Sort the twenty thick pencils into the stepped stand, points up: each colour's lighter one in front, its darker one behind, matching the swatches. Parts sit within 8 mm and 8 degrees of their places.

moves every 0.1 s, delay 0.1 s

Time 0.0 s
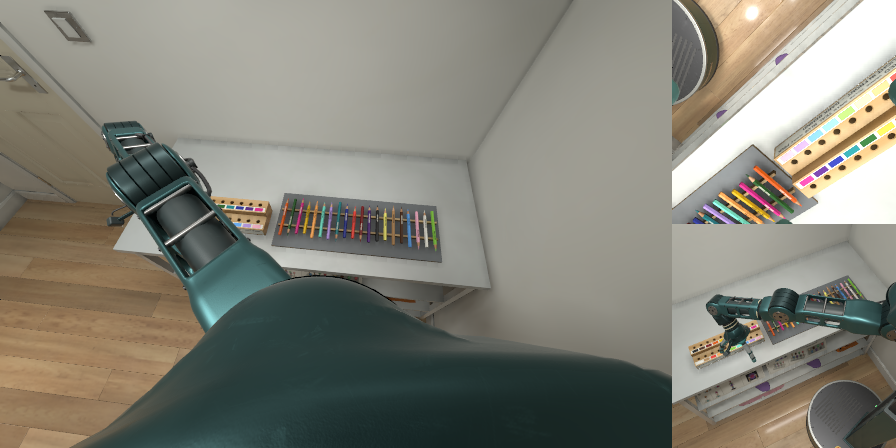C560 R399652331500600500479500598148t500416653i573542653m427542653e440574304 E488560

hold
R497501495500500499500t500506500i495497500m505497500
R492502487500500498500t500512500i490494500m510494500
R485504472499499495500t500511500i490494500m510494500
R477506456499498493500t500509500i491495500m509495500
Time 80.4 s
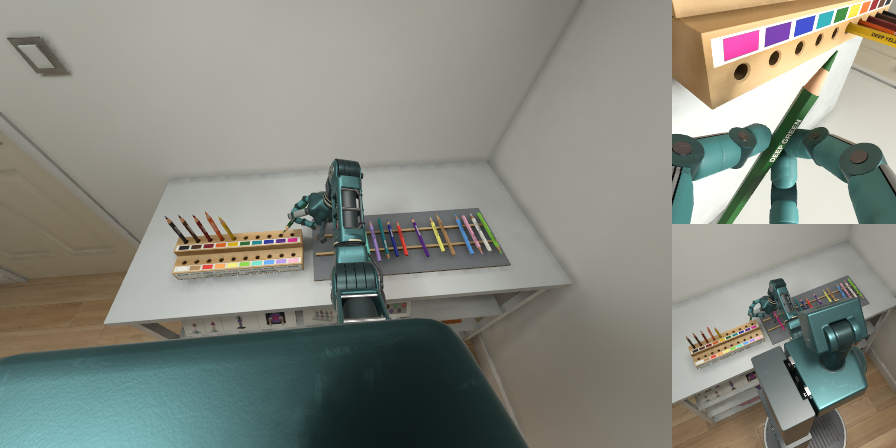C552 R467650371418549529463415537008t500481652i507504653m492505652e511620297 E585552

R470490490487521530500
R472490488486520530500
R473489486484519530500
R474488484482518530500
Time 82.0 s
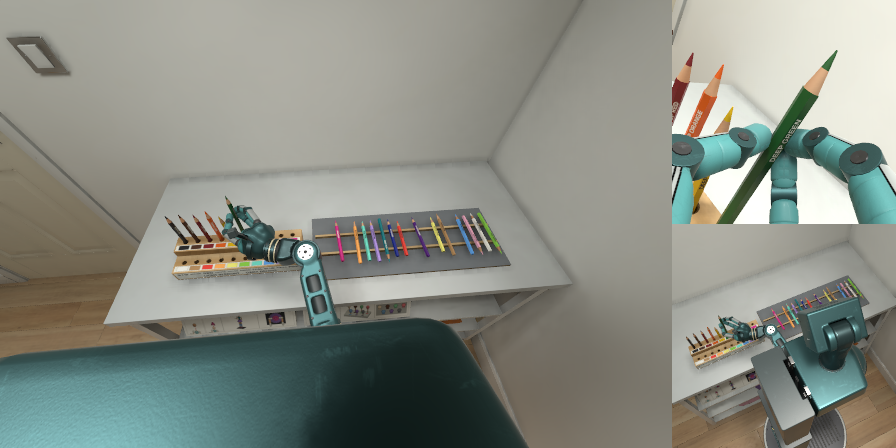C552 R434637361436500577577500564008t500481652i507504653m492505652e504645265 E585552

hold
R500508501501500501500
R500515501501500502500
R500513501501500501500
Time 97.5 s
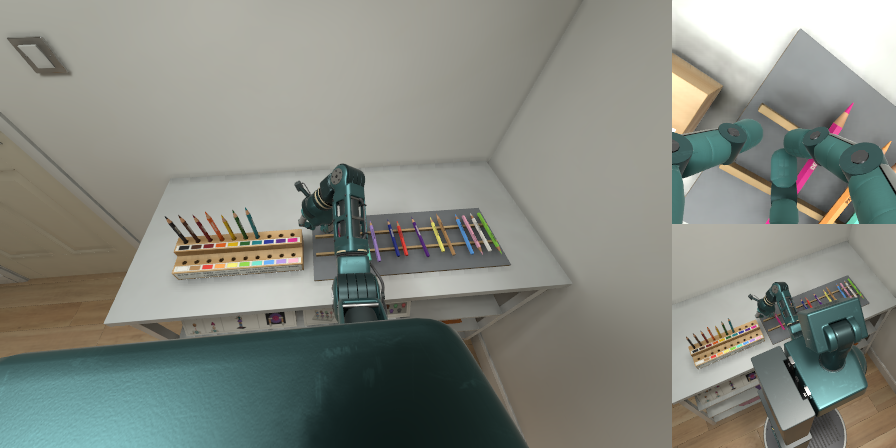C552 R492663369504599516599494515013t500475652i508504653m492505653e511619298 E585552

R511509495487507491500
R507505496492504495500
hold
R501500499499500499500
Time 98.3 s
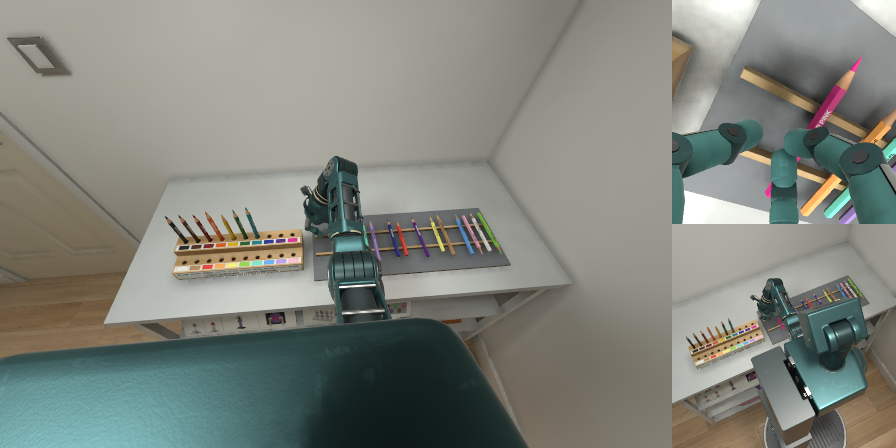C552 R496666367514599501599486510013t500475652i508504653m492505653e509613302 E585552

B507500500
B519500500
B533500500
B545500500
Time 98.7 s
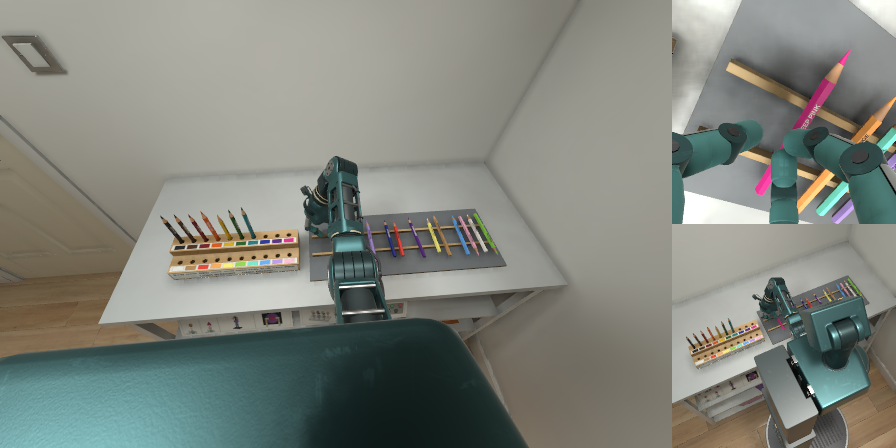C552 R497666367515599501598485510013t500475652i508504653m492505653e509613302 E585552

B553500500
B558500500
B560500500
B558500500
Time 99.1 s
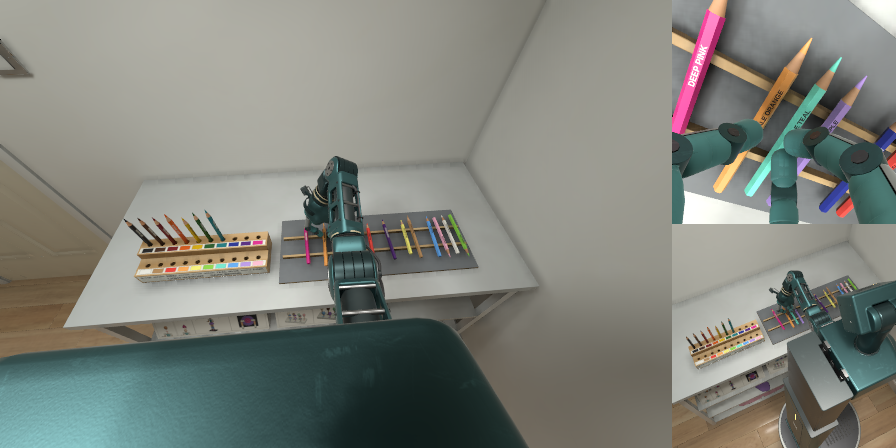C552 R496666367514599501599486510013t500475652i508504653m492505653e509613302 E585552

B552500500
B543500500
R498499500 B531500500
B518500500
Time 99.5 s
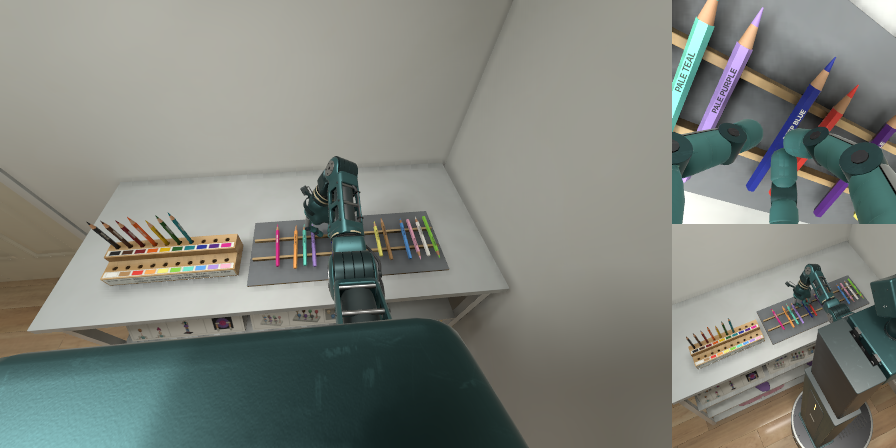C552 R495666367513599501599486510013t500475652i508504653m492505653e508613302 E585552

hold
hold
hold
hold
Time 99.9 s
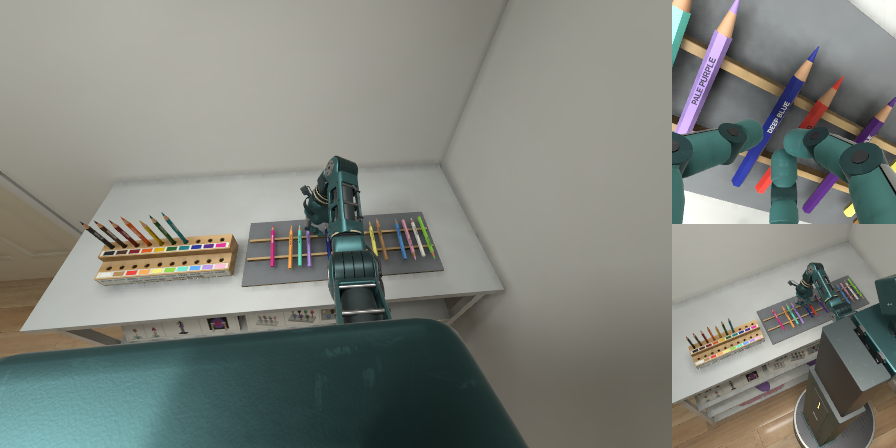C552 R496666367514599501599486510013t500475652i508504653m492505653e510613302 E585552

hold
hold
R500500500
hold
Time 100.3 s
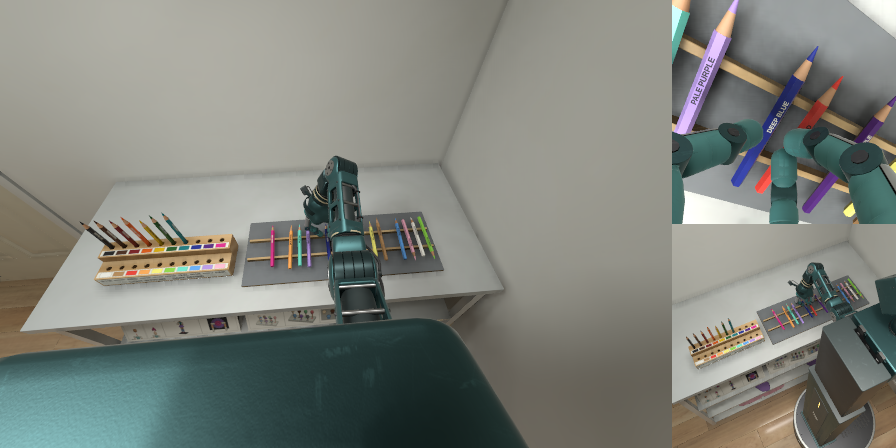C552 R496666367514599501599486510013t500475652i508504653m492505653e509613302 E585552

hold
hold
R502507499500499500500
R503514499
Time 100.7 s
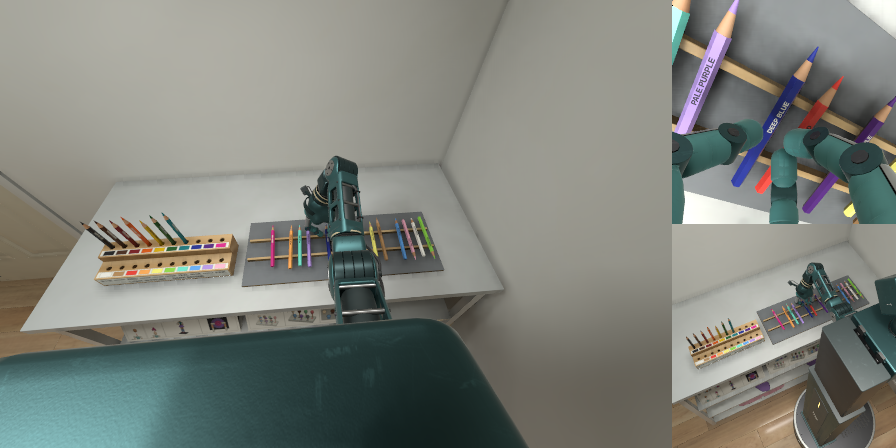C552 R496667367514599502598486510013t500475652i508504653m492505653e509613302 E585552

R503516499
R502514500
R501511500
R501507500
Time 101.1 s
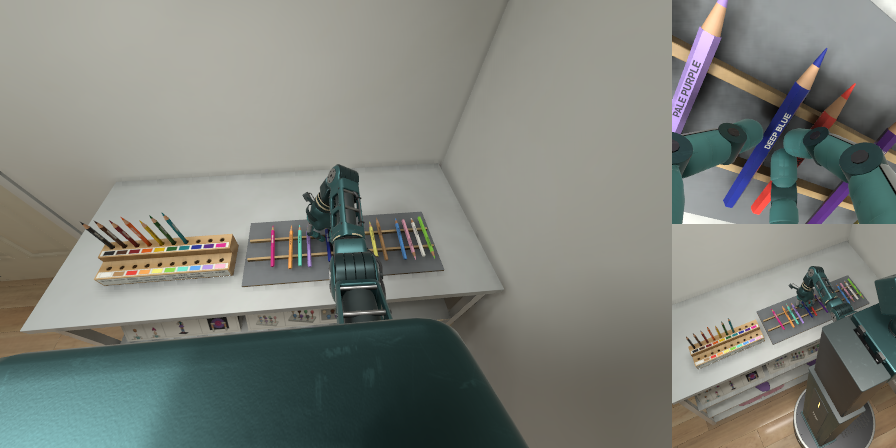C552 R497673367514599501598486510013t500475652i508504653m492505653e510613302 E585552

R501505500
R501504500
hold
hold
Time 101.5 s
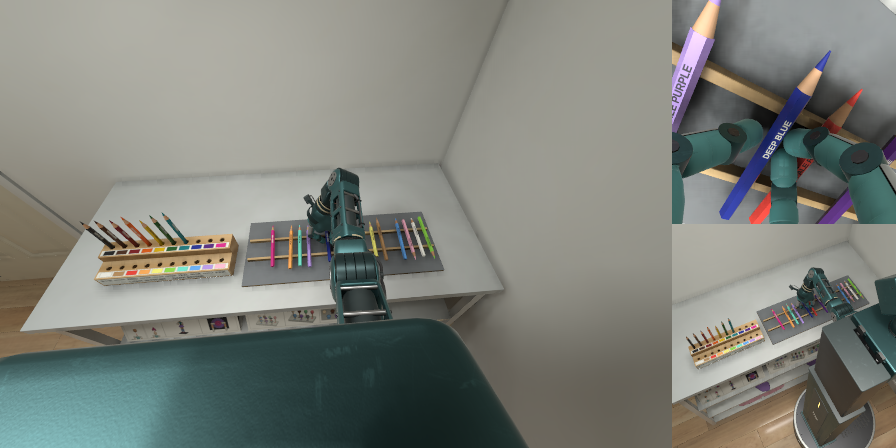C552 R497675367514599501598486510013t500475652i508504653m492505653e510613302 E585552

hold
hold
Rt500506500
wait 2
Rt500504500i499499499m501499499
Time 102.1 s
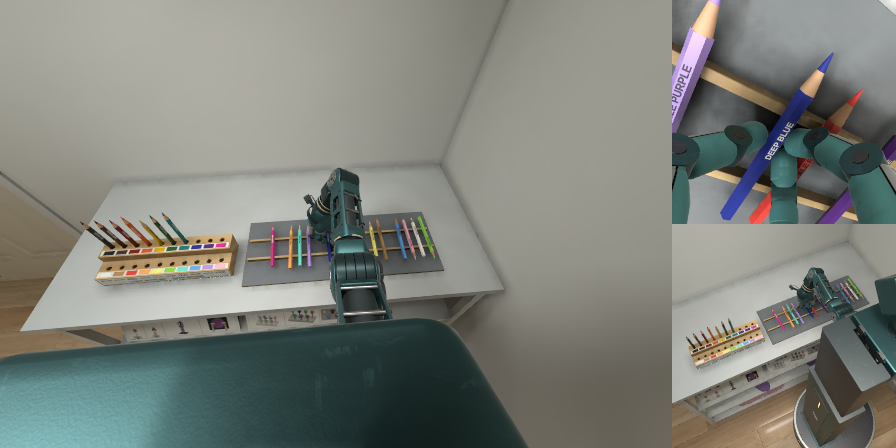C552 R497675367514599501598486510010t500479652i508505653m492505653e510613302 E585552

Rt500505500
Rt500506500i498499498m503499498
Rt500506499m503498498
Rt500506498i497498498m504498498
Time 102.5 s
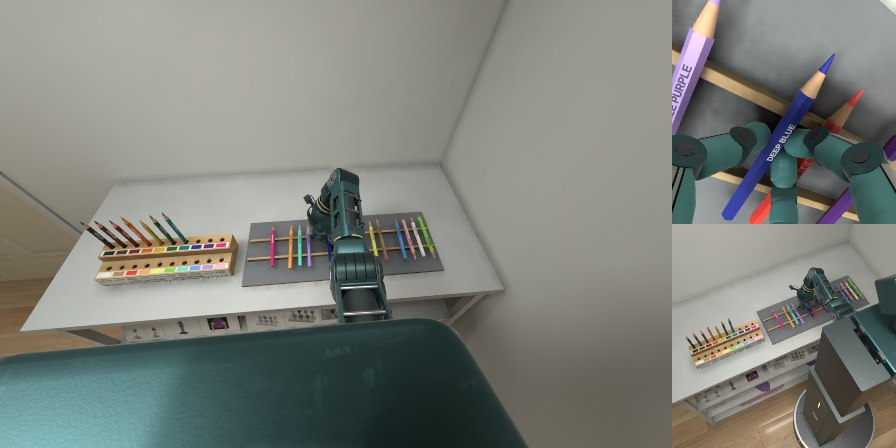C552 R497675367514599501598486510008t500481654i508505652m492504652e510613302 E585552

Rt500505496i496498498
hold
hold
hold
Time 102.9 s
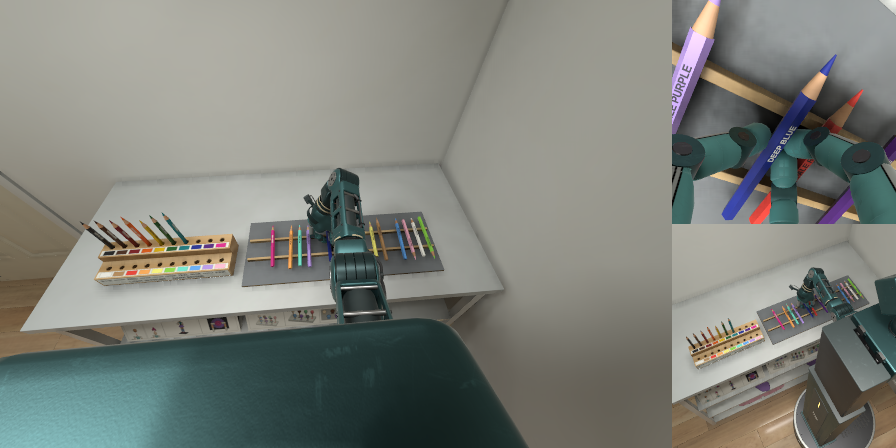C552 R497675367514599501598486510008t500481652i508504652m492504652e510613302 E585552

R499491500
R496482500501499501500
R488476501503496504500
R478474503507493508500
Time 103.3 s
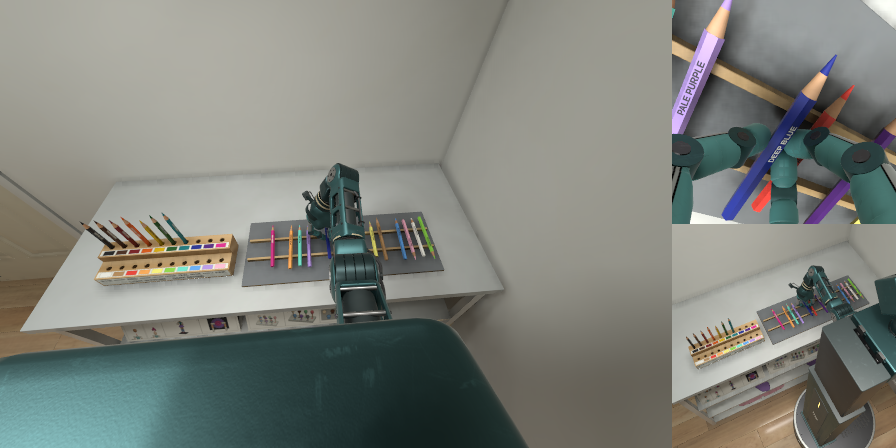C552 R495668367511599504598488513008t500481652i508504652m492504652e510614301 E585552

R462477506514487514500
R447481506519482519500
R441482503523481522500
R441482500524482522500
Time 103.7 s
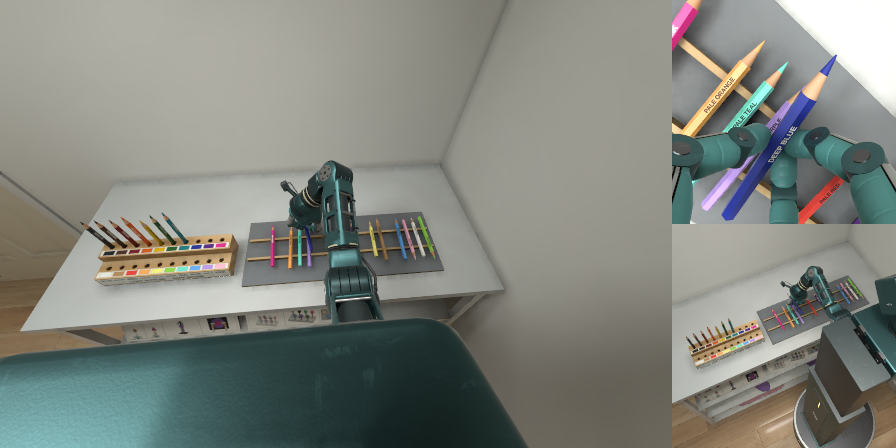C552 R476659370487596526595504532008t500481652i508504652m493504652e508619298 E585552

R441482497525483522500
R441481494527484522500
R441479490528486522500
R440479487527488522500
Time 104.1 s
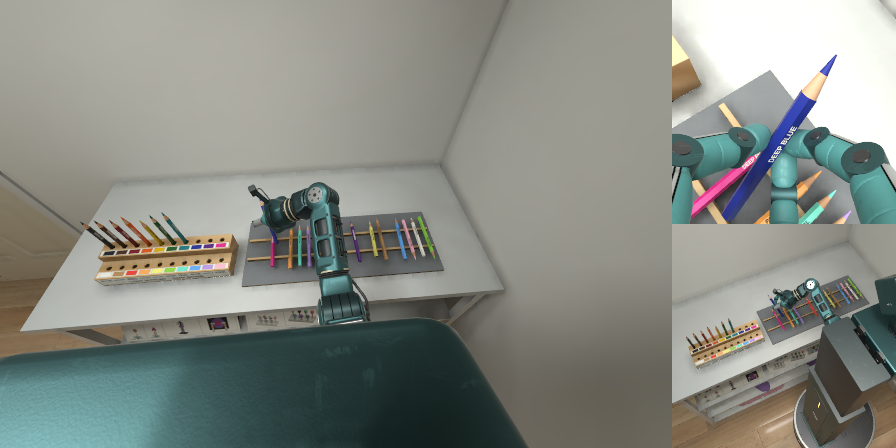C552 R446649368445564554578515561008t500481652i508504652m493504652e503631285 E585552

R440480483527490522500
R440483479527492520500
R441489476526495517500
R443495476524497515500
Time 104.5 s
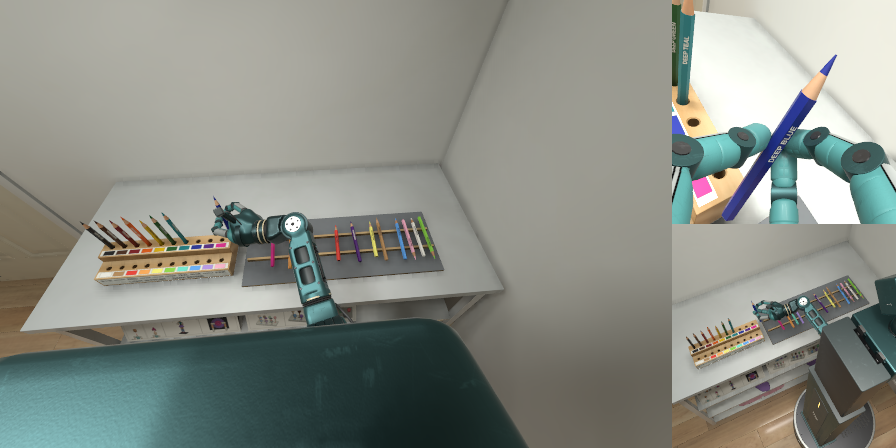C552 R418640360425521563566508575008t500481652i508504652m493504652e497637275 E585552

R450500485519498510500
R459503496512500505500
R473502504506500502500
R485501507
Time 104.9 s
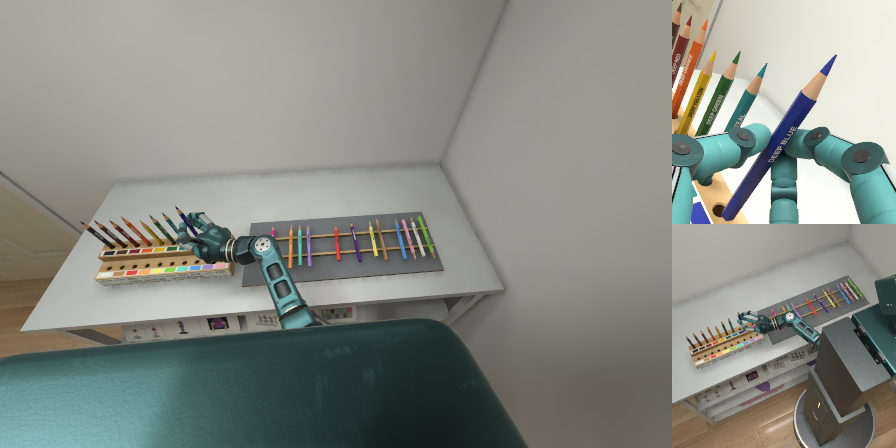C552 R400640357424500565565500576008t500481652i508504652m493504652e488635276 E585552

R494500505
hold
hold
R499507500499500499500
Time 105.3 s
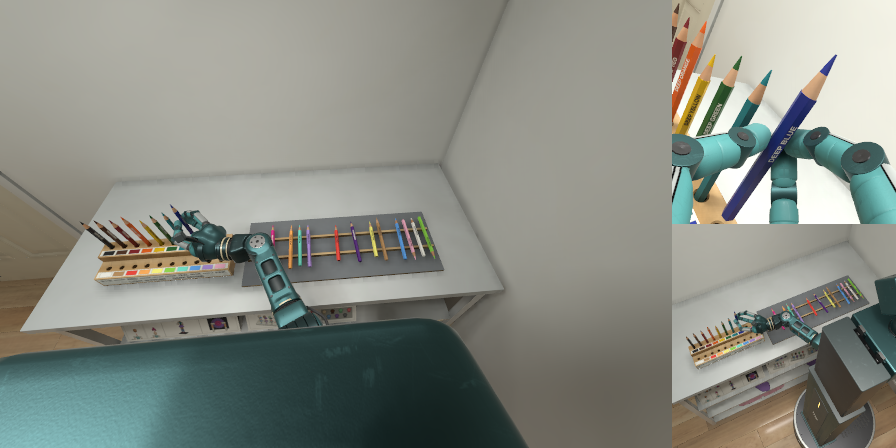C552 R399640358423500564564499577008t500481652i508504652m493504652e487633278 E585552

R499514500498500499500
R499513500
R500510500499500500500
R500509500
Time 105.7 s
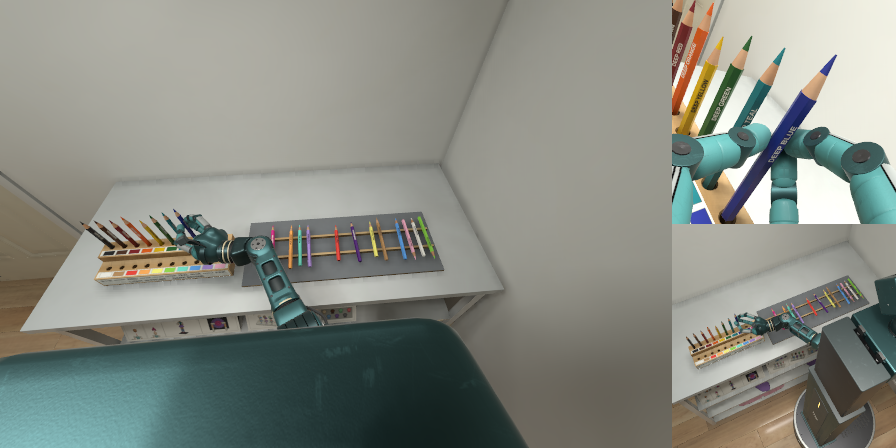C552 R398645358423502564564500577008t500481652i508504652m493504652e486632278 E585552

R500510500
R500512500
R500513500
R500513500
